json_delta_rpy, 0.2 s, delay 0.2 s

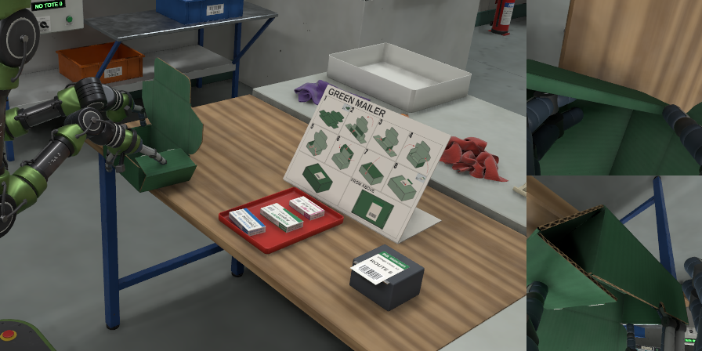R 467 -94 857, 51 36 -78, -72 67 -16, 126, tips 0 -74 146, 12 74 147, -12 74 147. L 561 88 848, 38 19 -90, 90 14 41, 78, tips 0 56 144, 12 -42 147, -12 -37 146. Base. Camera -458 -1594 1748, 61 65 -46, 75 -65 7

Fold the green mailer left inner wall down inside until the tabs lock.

{"right": {"grip": 0.91, "thumb": {"thumb_x": 0.0, "thumb_y": -1.1, "thumb_z": -0.5}}, "left": {"grip": 0.45, "thumb": {"thumb_x": 0.0, "thumb_y": 5.3, "thumb_z": 0.6}, "index": {"index_x": 0.0, "index_y": -3.5, "index_z": 0.1}, "middle": {"middle_x": 0.0, "middle_y": -5.0, "middle_z": 0.9}}}
